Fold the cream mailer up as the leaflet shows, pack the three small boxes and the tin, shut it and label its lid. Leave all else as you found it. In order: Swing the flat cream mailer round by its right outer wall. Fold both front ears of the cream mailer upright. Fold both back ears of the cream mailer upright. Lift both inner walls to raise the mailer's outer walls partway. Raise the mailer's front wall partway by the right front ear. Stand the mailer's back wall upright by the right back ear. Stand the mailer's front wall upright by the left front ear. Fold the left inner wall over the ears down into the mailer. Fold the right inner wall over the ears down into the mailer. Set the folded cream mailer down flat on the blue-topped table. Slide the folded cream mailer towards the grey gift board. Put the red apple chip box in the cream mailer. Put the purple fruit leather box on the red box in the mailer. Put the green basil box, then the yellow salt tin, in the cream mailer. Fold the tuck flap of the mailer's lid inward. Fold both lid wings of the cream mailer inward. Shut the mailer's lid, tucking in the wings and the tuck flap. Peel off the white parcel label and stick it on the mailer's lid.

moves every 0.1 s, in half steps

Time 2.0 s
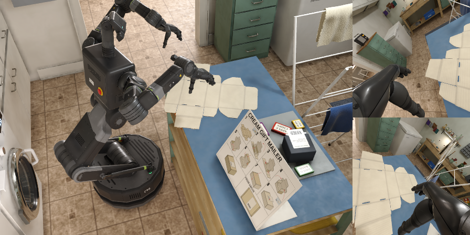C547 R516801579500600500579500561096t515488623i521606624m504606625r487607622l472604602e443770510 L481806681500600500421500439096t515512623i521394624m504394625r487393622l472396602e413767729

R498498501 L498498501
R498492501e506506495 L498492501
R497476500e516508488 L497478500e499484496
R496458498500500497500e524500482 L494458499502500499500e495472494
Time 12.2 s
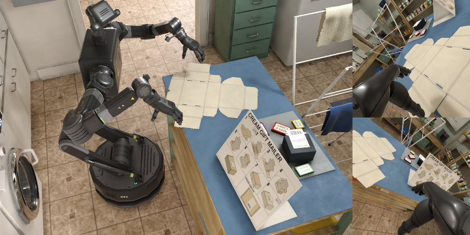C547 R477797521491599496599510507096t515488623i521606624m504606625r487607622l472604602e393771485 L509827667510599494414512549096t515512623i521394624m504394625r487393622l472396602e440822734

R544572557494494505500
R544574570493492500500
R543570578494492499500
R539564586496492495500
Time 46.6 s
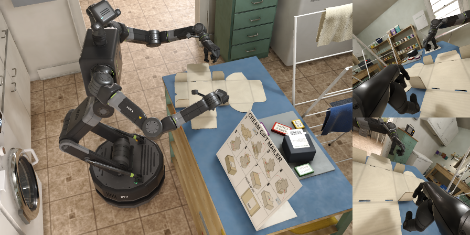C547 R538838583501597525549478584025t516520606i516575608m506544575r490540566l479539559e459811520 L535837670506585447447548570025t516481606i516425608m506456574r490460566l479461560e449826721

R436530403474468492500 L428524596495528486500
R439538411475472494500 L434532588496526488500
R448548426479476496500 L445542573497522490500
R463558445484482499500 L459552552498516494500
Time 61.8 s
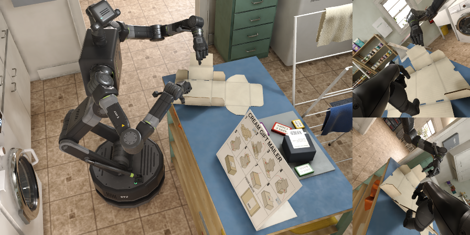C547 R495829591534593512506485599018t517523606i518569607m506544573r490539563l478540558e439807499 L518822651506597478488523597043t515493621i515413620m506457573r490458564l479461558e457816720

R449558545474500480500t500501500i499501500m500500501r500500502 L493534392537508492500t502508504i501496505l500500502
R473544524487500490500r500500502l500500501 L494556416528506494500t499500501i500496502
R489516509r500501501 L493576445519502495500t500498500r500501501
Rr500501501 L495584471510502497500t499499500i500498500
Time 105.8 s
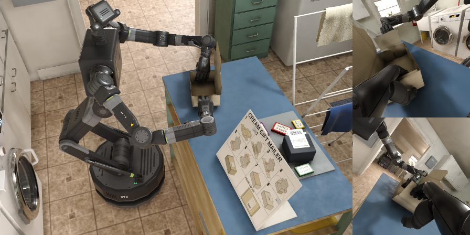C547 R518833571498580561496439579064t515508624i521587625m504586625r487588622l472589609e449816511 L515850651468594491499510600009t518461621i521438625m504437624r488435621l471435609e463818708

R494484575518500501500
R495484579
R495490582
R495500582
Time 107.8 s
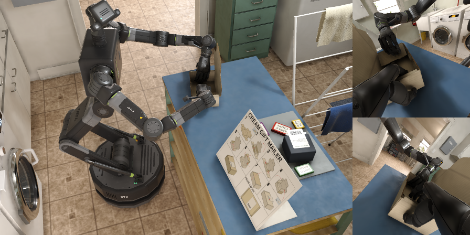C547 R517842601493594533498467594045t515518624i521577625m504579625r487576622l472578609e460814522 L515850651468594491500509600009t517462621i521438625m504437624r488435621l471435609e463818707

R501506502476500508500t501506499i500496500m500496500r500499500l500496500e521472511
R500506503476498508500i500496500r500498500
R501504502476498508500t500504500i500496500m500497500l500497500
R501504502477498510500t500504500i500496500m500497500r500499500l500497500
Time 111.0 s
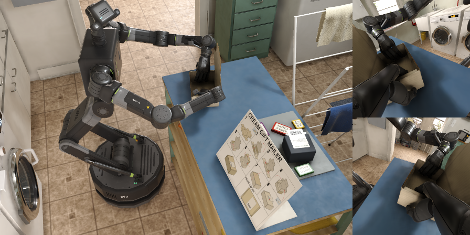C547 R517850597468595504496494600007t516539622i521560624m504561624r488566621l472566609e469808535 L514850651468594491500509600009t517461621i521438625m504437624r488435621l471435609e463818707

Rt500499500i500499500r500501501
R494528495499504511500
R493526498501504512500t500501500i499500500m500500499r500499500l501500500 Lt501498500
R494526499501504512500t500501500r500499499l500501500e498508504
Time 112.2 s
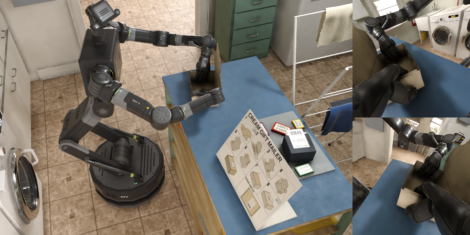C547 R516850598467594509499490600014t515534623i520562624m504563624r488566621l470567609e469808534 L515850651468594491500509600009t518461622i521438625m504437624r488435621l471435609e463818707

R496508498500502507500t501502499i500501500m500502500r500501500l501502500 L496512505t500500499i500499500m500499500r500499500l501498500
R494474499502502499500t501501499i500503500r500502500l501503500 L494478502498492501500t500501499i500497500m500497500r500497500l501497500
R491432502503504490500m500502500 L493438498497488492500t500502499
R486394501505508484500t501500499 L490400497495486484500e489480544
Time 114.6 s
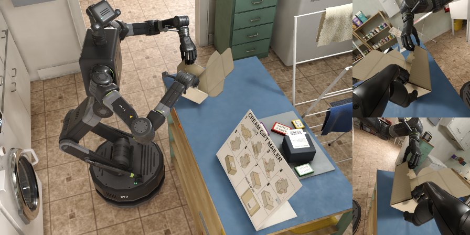C547 R500819595493598517538486592036t515522624i521570625m504576627r486577622l473573609e451796505 L499819653492598482458513590018t516469622i520439623m503433624r487427622l472430609e448814732

R535508470t501516496i500491498m500491497r502496499 L535506529505490496500i501500500r503531486
R548512473495508496500t502525492i499481496m499483495r501496499 L548510526505490494500i501498501r502529487
R558516473495508491500t502523492i498477495m499479495r501497499 L558516526505490491500i501497501m502515493r502528487
R564522471496508488500t501513495 L565522526505490486500i500497501m502514494
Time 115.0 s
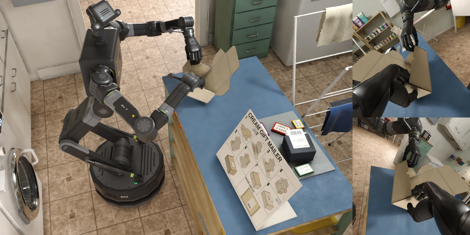C547 R509821594497599517538486591020t517547617i523578626m506585628r487586622l472567609e453797507 L508822653497598483459514590016t516469622i521437624m504438623r487432621l472430609e451814730

R561528471496506485500t500504499r501497499 L564528527505490484500i500497501m501513494
R551532471495506481500t500499501 L552532528504490479500i500497501m500512495
R534534472496506475500 L535534529503490475500m500511495
R512536470497506470500 L514536527504490469500i500499500m501511496
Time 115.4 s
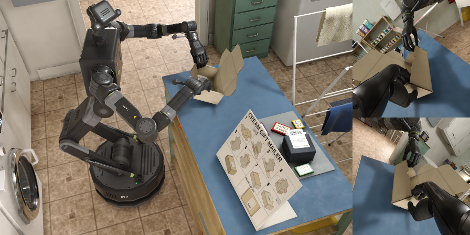C547 R518827594510598517536481591019t517548617i523578626m506585628r487586621l472567609e454801509 L517828653511598482461521590018t516469622i521434625m505437623r489432621l472430609e451817728

R492536470496506465500e452510461 L494538528504490466500m500510496
R481536472495506464500r500496500e446506456 L482538529504490466500m500509497
R476536473496506465500 L479534529504490466500
R478536471497506467500 L481536527504492466500m499508497
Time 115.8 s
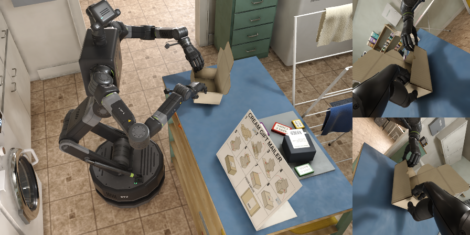C547 R514833593531594516531474591019t517548617i522578626m506585628r487586621l472567609e446803503 L513834653531594483465528590018t516469622i521434625m505437624r489431621l472430609e440823733

R481536472497506470500 L484534528503492468500
R485530474496506475500 L489530529502490473500m499507497
R491526475497506480500 L494524528501490479500
R498522474497506487500 L499518528502492486500m500507497
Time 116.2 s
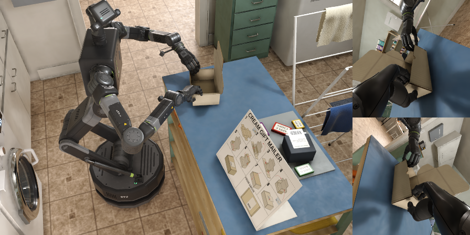C547 R510838593549586516525468591019t517548617i522578626m506585628r487586621l472567609e439806499 L509840653548586483472534590018t516469622i521434625m504436624r489431621l472430609e431827737

R503518475497506492500t500498501i498478496m498484497l500501500 L504514528501492492500t500506501i500494500m500501498r500524489l500495500
R506510478t499486505i498487498m498487498l500507501 L508510524t499514502i500488501m499496500r498518491l500490500
R507506482t498471507i499499499m498494498l500513501 Lt499517502i500486501m499487501r498517492l500488500
R507504487t498468506i499503499m498497498l501512500 L509500518t499513501m499486501r499517492l500491500
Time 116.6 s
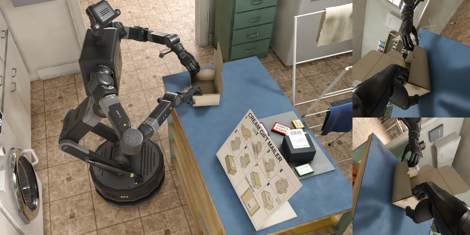C547 R510839593551585516525468591040t516529623i522581626m506588628r487588622l472577610e438808499 L510841653550585483472534590043t515483624i521422626m503428624r485428621l472419609e429828737

R505502491i499502499m498495497r501495500l500510499 Lm500488501r500515494l501497500
R504502495m498491497r501491500 L506498511t500503500i500498500r501513495l501498500
R505502496t500496500m498487497r501489500 Lm501498501r501511496l501499500
R504502495i499496500m498485497r501488500 L505500509t500501500r501509496
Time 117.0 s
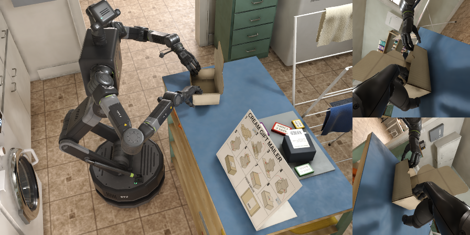C547 R510839594551585515525469591058t515513625i521584625m505590626r487588622l472584609e438808500 L510840654551585484471534589053t515487624i521419626m504419625r485429620l472416609e429828737

Ri499496500m498485497r501488499 Lr501508497
Rm498485497r501488499 Lr501506497
Rm498485496r501488499 L503500508r501506498
Rm498485496 Lr500506498
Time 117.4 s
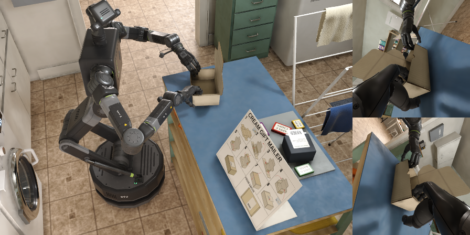C547 R510839594551585515526469591054t515513625i521580625m504583625r487582621l472584609e438808500 L510840654551585484471534589053t515487624i521419626m504419625r486424620l472416609e429828737

Ri500501500r501490499 Lr500506499
Rm499487497 Lr500506499
Rr501493499 Lr501507500
Lr501507500
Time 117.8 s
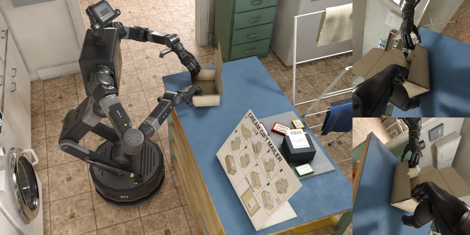C547 R510839594551585515526469591053t515513625i521581625m503580625r487579621l472584609e438808500 L510840653551585484471534589053t515487624i521419626m504419625r487419620l473416609e429828737

R505500494r501496500 L505498509r500507501
R507494500r501497500 L507492510
R504474499500506503500m500492498r501498500 L506472511501494502500
R497446492499510506500r501499500 L497444512499490506500
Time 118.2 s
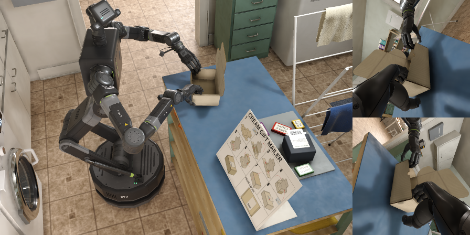C547 R511836595550585514528469591052t515513625i521581625m503579624r488577621l472584609e439808500 L510837654550585485469534589054t515487624i521419626m504419625r488417622l473416609e430827737

R484428479501516512500m500493498r501500500 L483426521497482512500
R470430465506526521500r500501500 L467426533495474519500r499510498
R458442449508538530500m500490498 L454438545494464528500r499514498
R450456435505548536500m499482497r499499500 L445452557494454535500
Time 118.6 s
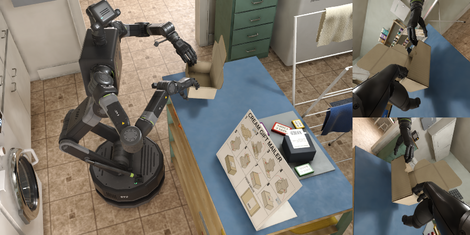C547 R504823591541591512543469585066t515513625i522589625m506598626r488579621l472584609e438802498 L503825657540591488454532583057t515487624i521418626m505413626r491404621l473416609e432821740

R449468423506554541500i499491500m497472497r499502500 L445462570492446539500i500501499m499507499
R450474412506558544500i496481501m494462498 L447466581493438540500m498514499r494534499
R441474437510550540500i498491500m499493500r500502500 L437470556488448540500m499505500r498508499
R449476446508544537500i500499500m500507502 L443472547490454536500m499500500r500494501
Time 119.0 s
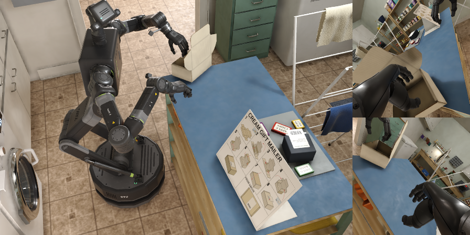C547 R491818577517598507576482562047t515512625i521579625m503570623r488581621l472584609e430794491 L490818669518598493422519559053t515488624i521419625m504420625r487430620l473416609e428813746

R462482461506532528500i500502500m501511502 L458480534494468528500i500500501m500498500r500489501
L482490519498484514500
R496498495
L501500502501498502500
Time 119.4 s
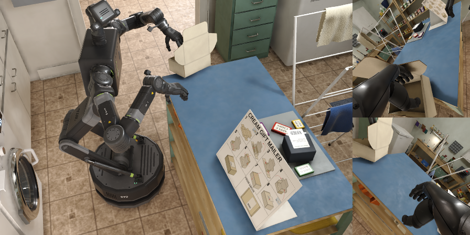C547 R486816573506599509586490550053t515513625i521581625m504581625r488581621l472584609e426791489 L484815674507599492412510547054t515487624i521419626m504419625r487419621l473416609e426810749

hold
R502498499500502500500
hold
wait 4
R499498498
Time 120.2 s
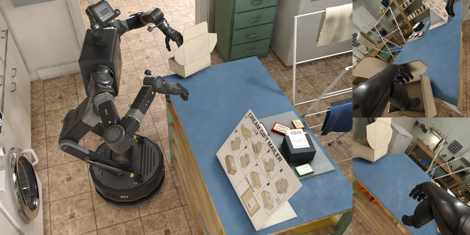C547 R486815572506599508586490549054t515513625i521581625m504581625r488581621l472584609e426791489 L484815674507599492412510546054t515487624i521419626m504419625r487419621l473416609e427810748

L498498501
hold
R500500500
hold
hold
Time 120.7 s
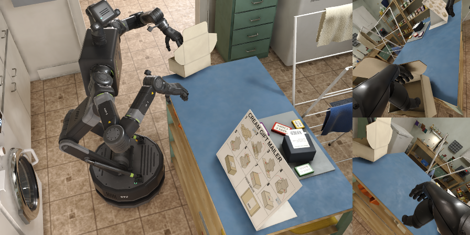C547 R486816572506599508586490549054t515513625i521581625m504581625r488581621l472584609e425791489 L484815674507599492412510546054t515487624i521419626m504419625r487419621l473416609e426809749

L503498498501498502500
L505500494500494503500
L506502488501488504500
L507506482502482506500
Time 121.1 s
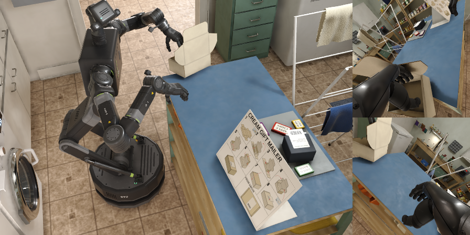C547 R486816572506599508586490549054t515513625i521581625m504581625r488581621l472584609e425791489 L485816673505600493410508542054t515487624i521419626m504419625r487419621l473416609e430810747

L510508480502474509500
L513510477500470507500
L515514476500468507500
L515518473499466506500
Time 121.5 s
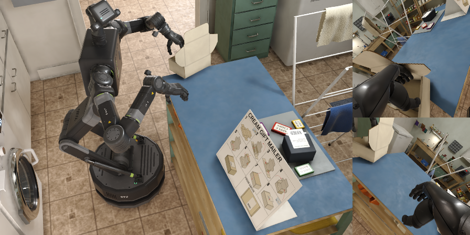C547 R486816572506599508586490549054t515513625i521581625m504581625r488581621l472584609e426791489 L487818668501600494403503523054t515487624i521419626m504419625r487419621l473416609e440813740

L515520476498466507500e541502468
L513522477496466505500e534490479
L514522482495466504500e528486484
L513522485494466502500e522490486
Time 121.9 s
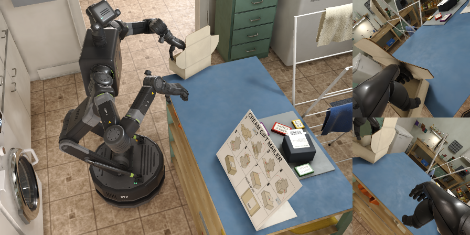C547 R486816572506599508586490549054t515513625i521581625m504581625r488581621l472584609e426791489 L490823663499600492400499499054t515487624i521419626m504418625r487419621l473416609e447812734

L513522487491466502500e517490489
L510524490490466500500e512490493
L510522493490468500500e509492495
L510518493490470500500e510490497
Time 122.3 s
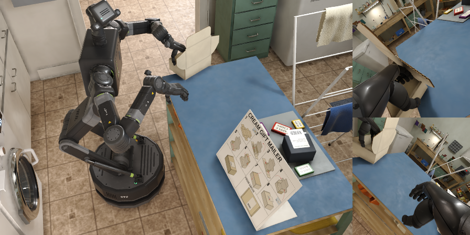C547 R486816572506599508586490549054t515513625i521581625m504581625r488581621l472584609e426791489 L493828661501599485403497475054t515487624i521419626m504418625r487419621l473416609e450810732

L508516494490476500500e508492497
L506514495492480499500e506496498
hold
hold
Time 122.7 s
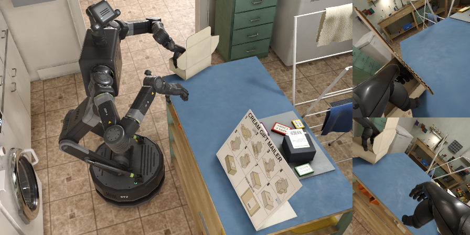C547 R486816572506599508586490549054t515513625i521581625m504581625r488581621l472584609e426791489 L494830659504598480408496462054t515487624i521419626m504418625r487419621l473416609e451809732

hold
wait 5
L501512502498492501500t500495500i500505500m500505500r500504500l500504500
L503528500498486501500r500505500l500507500
L502540499498488501500t500495500i500505500m500505500l500504500
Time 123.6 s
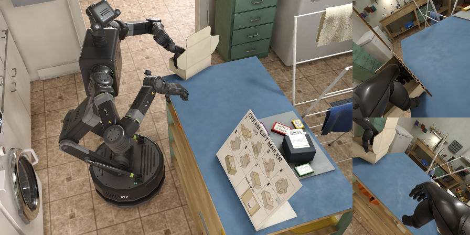C547 R486816572506599508586490549054t515513625i521581625m504581625r488581621l472584609e426791489 L495833659504598479410495458047t515484624i521423626m504422625r487422621l473420609e451811731

L500544500t500496500i500506500m500505500r500505500l500504500
L498544501t500496500i500506500m500505500r500505500l500504500
L497538502t500496500i500506500m500505500
L498528501t500496500i500505500m500505500r500504500l500504500
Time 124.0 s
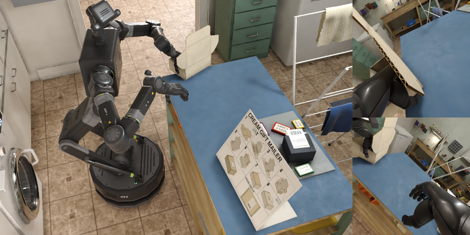C547 R486816572506599508586490549054t515513625i521581625m504581625r488581621l472584609e426791489 L495842659504598479410495456036t515480625i521429626m504428625r487427621l473425609e448815731

L500518503t500496500m500505500r500504500l500504500
L500508500t500496500r500504500l500504500
Li500502500m500501500l500503500
Lt500491498i500505498m500502499
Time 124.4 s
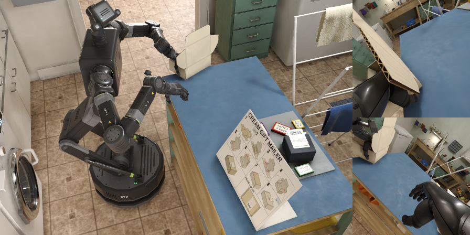C547 R486816572506599508586490549054t515513625i521581625m504581625r488581621l472584609e426791489 L495845659504598479410495456028t516476625i521433626m504432625r487432621l472429609e448816731

Lt501485496i500511497m500504499r500508500l500508500
Lt502478493i499514496m500507498l500508500
Lt499501501i500499501m500503501r500503500l500504500
Lt499510503i500493502m500503501r500504500l500505500
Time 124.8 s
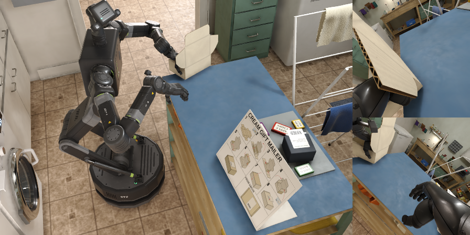C547 R486816572506599508586490549054t515513625i521581625m504581625r488581621l472584609e426791489 L495845659504598479411495456009t516463622i521440624m504438624r487439621l472437609e448816731

Lm500502501r500504500l500505500
Lm500504500
Lt500502500m500505500r500503500
Lt500493499i500503499m500501500r500501500l500499500
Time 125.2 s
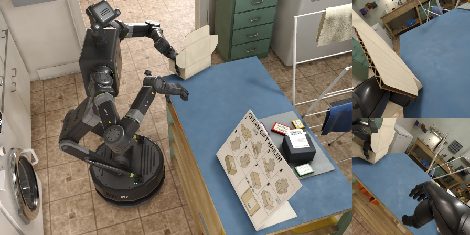C547 R486816572506599508586490549054t515513625i521581625m504581625r488581621l472584609e426791489 L495844659504598479410495456021t515473625i521434626m504441625r487442621l472441609e448816731

Lt501481495i500509497m500502498l500499500
Lt503472490i499514495m500504497
Lt503475490i499513496m500505497l500501500
Lt501485494i500510497
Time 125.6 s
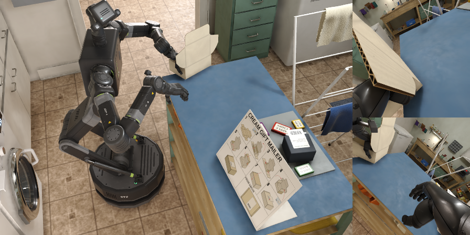C547 R486816572506599508586490549054t515513625i521581625m504581625r488581621l472584609e426791489 L495844659504598479411495456004t516460622i520439624m504442624r487443621l472440609e448816731

L500498500
L507500487500498500500t501485494i500512496m500505498r500501500l501501500
L512500470t501483493m500506498r500502500
L519498455500496500500t502481492i499513496
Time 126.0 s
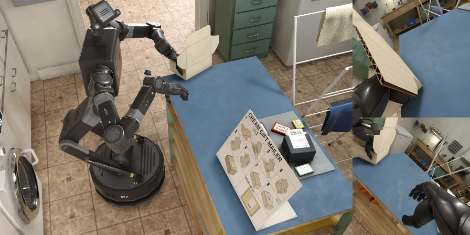C547 R486816572506599508586490549054t515513625i521581625m504581625r488581621l472584609e426791489 L496845656505598479411495455004t516461622i521440624m504443624r487444621l473442609e450817728

L523498447500494500500l500501500e543504444
L525498441500494500500t502480492i499514496m501506498
L525498438500494500500i499514495m501507498r500501500l500501500
L527498434500494500500
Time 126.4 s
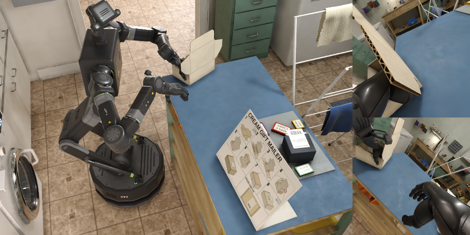C547 R486816572506599508586490549054t515513625i521581625m504581625r488581621l472584609e426791489 L500845646505598480413495451004t516461622i521440625m504443624r487445621l473443609e459818715

L529498432500492500500t501479491i500515495m500508497r500502500l500502500
L529498430500492500500
L529498430499492498500e533494424
L529498432499494498500e529490430
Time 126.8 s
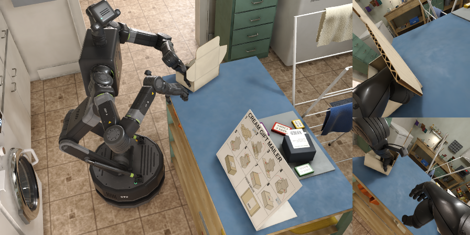C547 R486816572506599508586491549054t515513625i521581625m504581625r488581621l472584609e426791489 L507845629506598480416495446004t516461623i522441625m504444625r487446621l472445609e466819699

L526498439500494500500t501480492i499513495r501503499e527480436
L525496443500494500500t501481492i499512495m500506497e526468442
L521496446499494498500t501482493m500506498e525460448
L519498453497494500500t501483493i499511496e521462459
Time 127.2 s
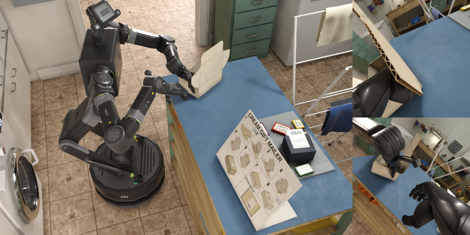C547 R486816572506599508586490549054t515513625i521581625m504581625r488581621l472584609e426791489 L513845617507598481418495442004t516462623i521441625m504444624r488447621l472445609e471813687

L516498462r500501500e518466464
L508496481t500484494m501505498e510480480
Li499510496e504492492
L498498501499500498500t500485494
